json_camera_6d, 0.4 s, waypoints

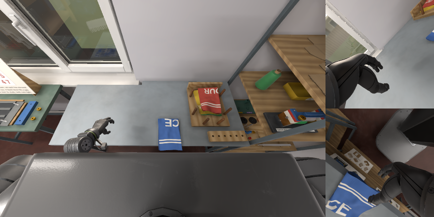R 44 310 677, 1 -73 68, 0 68 73, 60, tips 13 3 105, 20 75 105, 5 76 105, -8 33 56, -18 33 50. L -300 106 622, 3 28 96, -14 95 -28, 40, tips 12 -13 104, 20 -66 105, 5 -66 105, -8 -34 55, -18 -33 50. Base. Head 0 62. Camera 761, 0 -47 -88
{"right": {"position": [0.044, 0.310, 0.677], "rotation": [1.000, 0.004, -0.006, 0.001, 0.681, 0.732], "gripper": 0.060, "thumb": [0.013, 0.003, 0.105], "index": [0.020, 0.075, 0.105], "middle": [0.005, 0.076, 0.105], "ring": [-0.008, 0.033, 0.056], "little": [-0.018, 0.033, 0.050]}, "left": {"position": [-0.300, 0.106, 0.622], "rotation": [0.990, 0.126, -0.066, -0.140, 0.951, -0.276], "gripper": 0.040, "thumb": [0.012, -0.013, 0.104], "index": [0.020, -0.066, 0.105], "middle": [0.005, -0.066, 0.105], "ring": [-0.008, -0.034, 0.055], "little": [-0.018, -0.033, 0.050]}, "base": [0.000, 0.000, 0.000], "head": [0.001, 1.081]}

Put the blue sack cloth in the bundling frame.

{"right": {"position": [0.044, 0.270, 0.728], "rotation": [1.000, 0.005, -0.004, -0.001, 0.684, 0.730], "gripper": 0.059, "thumb": [0.012, 0.003, 0.104], "index": [0.020, 0.075, 0.105], "middle": [0.005, 0.076, 0.105], "ring": [-0.008, 0.034, 0.055], "little": [-0.018, 0.032, 0.050]}, "left": {"position": [-0.300, 0.106, 0.623], "rotation": [0.990, 0.126, -0.065, -0.140, 0.951, -0.277], "gripper": 0.040, "thumb": [0.013, -0.012, 0.104], "index": [0.020, -0.065, 0.105], "middle": [0.005, -0.066, 0.106], "ring": [-0.008, -0.034, 0.056], "little": [-0.017, -0.033, 0.049]}, "base": [0.000, 0.000, 0.000], "head": [0.001, 1.081]}
